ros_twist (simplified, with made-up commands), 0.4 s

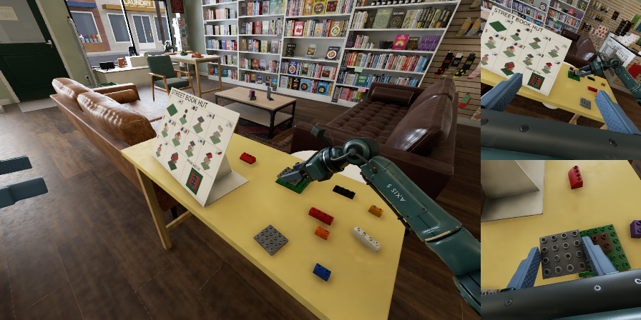R 611 -147 84, 47 57 -67, 77 -64 0, 63. L 325 306 288, 78 -60 -18, -59 -80 13, 110. Base. Camera 118 2 453, 84 2 -55, 3 -100 0

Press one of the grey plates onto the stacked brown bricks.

right_twist: {linear: {x: 0.041, y: -0.158, z: -0.001}, angular: {x: 0.00, y: 0.00, z: 0.00}}
right_gripper: {position: 0.053}
left_twist: {linear: {x: 0.000, y: 0.000, z: 0.000}, angular: {x: 0.00, y: 0.00, z: 0.00}}
left_gripper: {position: 0.110}
cmd_vel: {linear: {x: 0.000, y: 0.000}, angular: {z: 0.000}}
